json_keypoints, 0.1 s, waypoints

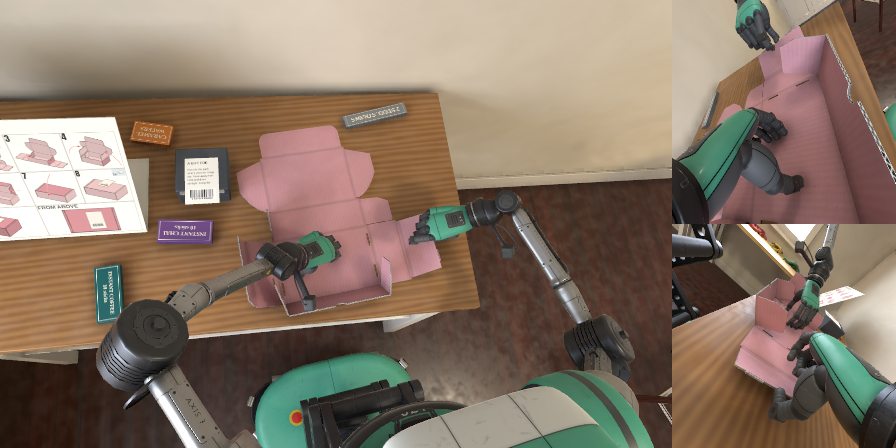R 439 -223 42, 2 26 -97, 0 97 26, 28, tips 16 17 106, 16 77 107, 6 43 74, -10 40 66, -22 39 59. L 441 39 16, 1 0 -100, -32 95 -1, 65, tips 16 -3 124, 21 -83 125, 4 -84 124, -12 -86 122, -28 -88 109. Base. Camera 203 191 1105, 28 -19 -94, -23 -97 13
{"right": {"points": [436.8, -253.9, 158.0, 438.8, -246.1, 35.9, 439.0, -199.5, 48.4], "thumb": [16.1, 17.0, 106.4], "index": [16.0, 77.1, 107.4], "middle": [6.2, 43.4, 74.1], "ring": [-9.6, 40.0, 65.9], "little": [-21.5, 39.3, 59.1]}, "left": {"points": [439.3, 39.7, 136.4, 427.2, 79.5, 16.1, 454.1, -1.0, 16.7], "thumb": [15.7, -3.4, 123.8], "index": [21.1, -82.9, 124.7], "middle": [4.3, -83.6, 124.5], "ring": [-12.5, -86.4, 121.5], "little": [-27.8, -87.9, 109.4]}, "base": [0.0, 0.0, 0.000]}

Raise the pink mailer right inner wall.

{"right": {"points": [441.3, -241.5, 174.9, 442.0, -212.4, 56.5, 442.3, -172.4, 74.4], "thumb": [15.1, 19.7, 104.2], "index": [15.6, 77.1, 107.3], "middle": [6.2, 43.4, 74.2], "ring": [-9.7, 40.5, 65.8], "little": [-21.4, 39.3, 59.1]}, "left": {"points": [436.8, 44.3, 118.5, 424.8, 82.5, -1.5, 449.9, 6.2, -1.4], "thumb": [15.0, -9.0, 124.2], "index": [21.3, -85.1, 125.2], "middle": [4.4, -83.8, 124.7], "ring": [-12.5, -86.1, 121.5], "little": [-27.8, -87.6, 109.3]}, "base": [0.0, 0.3, 0.001]}
